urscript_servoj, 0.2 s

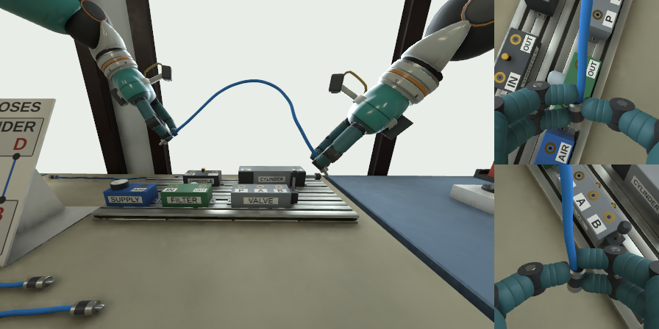R joints 118 74 -114 115 -74 24 -98, 500 -120 147, 30 53 -79, 88 -48 1, 4, tips 0 -13 129, 12 7 130, -12 10 131. L joints 113 67 -103 82 -46 56 -139, 579 179 182, 12 -47 -88, -96 -29 2, 4, tips 0 12 128, 12 -6 130, -12 -11 131. Torso joints 462. Base. Camera 200 2 235, 96 2 -28, 2 -100 0
servoj([2.0554, 1.2876, -1.9857, 2.0117, -1.2864, 0.4224, -1.7086]) # right
rq_move(247) # right
set_thumb([0.000, -0.013, 0.129]) # right
set_index([0.012, 0.007, 0.130]) # right
set_middle([-0.012, 0.010, 0.131]) # right
servoj([1.9689, 1.1624, -1.7987, 1.4379, -0.8067, 0.9708, -2.4278]) # left
rq_move(247) # left
set_thumb([0.000, 0.012, 0.128]) # left
set_index([0.012, -0.006, 0.130]) # left
set_middle([-0.012, -0.011, 0.131]) # left
set_torso([0.462])
set_base([0.000, 0.000, 0.0000])

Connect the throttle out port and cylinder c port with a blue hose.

servoj([2.0017, 1.2847, -1.9352, 1.9776, -1.2456, 0.3745, -1.7712]) # right
rq_move(255) # right
set_thumb([0.000, -0.002, 0.122]) # right
set_index([0.012, -0.002, 0.125]) # right
set_middle([-0.012, 0.000, 0.125]) # right
servoj([1.9749, 1.1672, -1.8141, 1.4695, -0.8283, 0.8736, -2.3076]) # left
rq_move(255) # left
set_thumb([0.000, 0.002, 0.122]) # left
set_index([0.012, 0.001, 0.125]) # left
set_middle([-0.012, -0.001, 0.125]) # left
